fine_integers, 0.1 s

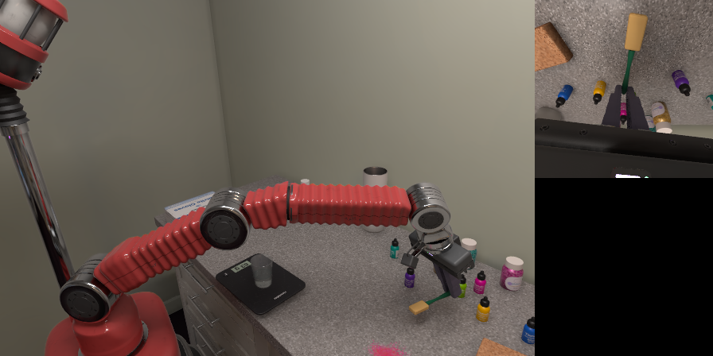R 766 -419 975, 41 -2 -91, 6 100 1, 10. Camera 100 -861 1578, 40 84 -38, 89 -45 -8
76586,-41909,97503,868,27151,-32,1006

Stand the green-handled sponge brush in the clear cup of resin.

75047,-40253,98641,469,26619,463,721
